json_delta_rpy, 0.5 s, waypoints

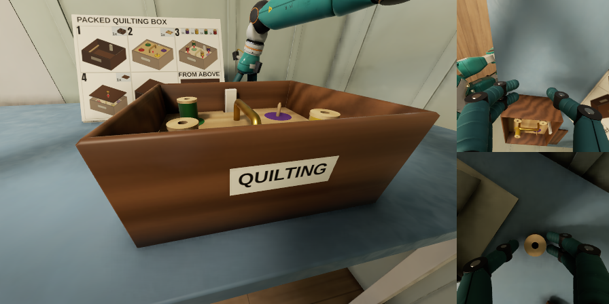R 723 -348 36, 30 9 -95, 33 -94 1, 44, tips 0 -31 145, 12 30 147, -12 29 146. L 434 187 190, -5 -26 -97, 99 -16 0, 44, tips 0 31 146, 12 -30 147, -12 -30 147. Base. Head -25 32. Camera 180 -38 159, 77 -37 -52, -43 -90 0

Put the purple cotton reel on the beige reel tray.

{"right": {"position": {"x": -0.1, "y": 0.0, "z": 0.1}, "grip": 0.09, "thumb": {"thumb_x": 0.0, "thumb_y": 14.3, "thumb_z": -0.2}, "index": {"index_x": 0.0, "index_y": -10.1, "index_z": 0.1}, "middle": {"middle_x": 0.0, "middle_y": -9.2, "middle_z": 0.0}}, "left": {"position": {"x": 0.0, "y": 0.0, "z": -0.1}, "thumb": {"thumb_x": 0.0, "thumb_y": 0.1, "thumb_z": -0.1}, "index": {"index_x": 0.0, "index_y": 0.4, "index_z": -0.1}, "middle": {"middle_x": 0.0, "middle_y": -0.1, "middle_z": 0.1}}, "base": {"forward": 0.0, "left": 0.1, "turn_left": 0.0}, "head": {"pan": 0.1, "tilt": 0.0}}
